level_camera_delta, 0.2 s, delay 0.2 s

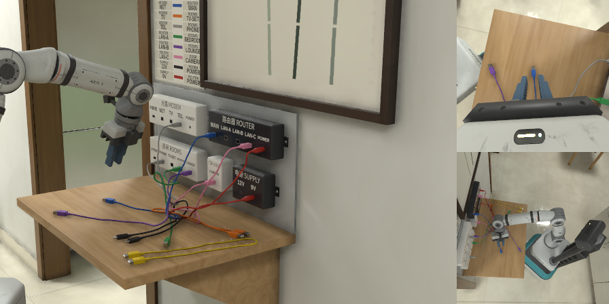R -310 439 1754, -34 91 25, 60 0 80, 23. Base. Camera 564, 0 23 97, 100 0 0

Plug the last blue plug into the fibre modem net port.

R492551502500499500500 B500500500
